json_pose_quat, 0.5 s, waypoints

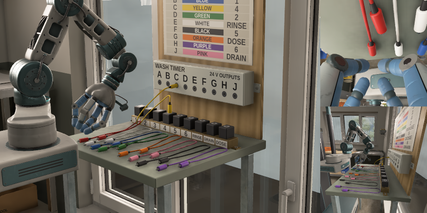R 294 100 58, -63 12 -77, -67 -59 45, 27, tips 0 -23 158, 23 0 158, 0 23 158, -23 0 157. Base. Camera -643 -1367 523, 64 73 -23, 75 -66 -2
{"arm": {"position": [0.294, 0.100, 0.058], "rotation": [0.099, 0.830, -0.443, -0.325], "gripper": 0.027, "thumb": [0.000, -0.023, 0.158], "index": [0.023, 0.000, 0.158], "middle": [0.000, 0.023, 0.158], "ring": [-0.023, 0.000, 0.157]}, "base": [0.000, 0.000, 0.000]}

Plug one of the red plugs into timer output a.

{"arm": {"position": [0.307, 0.102, 0.026], "rotation": [0.136, 0.816, -0.397, -0.398], "index": [0.024, 0.000, 0.158], "middle": [0.000, 0.024, 0.158]}}
